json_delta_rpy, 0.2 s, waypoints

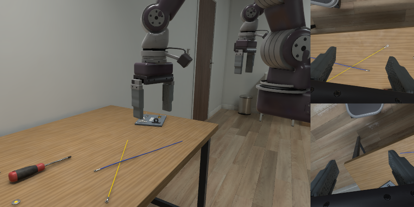R 280 -54 318, 0 0 -100, 0 100 0, 94. L 276 476 240, 0 0 -100, 0 100 0, 94. Base. Camera -123 860 388, 70 -68 -23, -70 -72 1

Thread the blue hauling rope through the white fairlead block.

{"right": {"position": {"x": 0.6, "y": -1.4, "z": -0.2}, "rotation": {"roll": 0.1, "pitch": 0.0, "yaw": 0.0}}, "left": {"position": {"x": 0.3, "y": -1.1, "z": 0.4}, "rotation": {"roll": 0.1, "pitch": 0.0, "yaw": 0.0}}, "base": {"forward": 38.3, "left": 22.8, "turn_left": -6.6}}
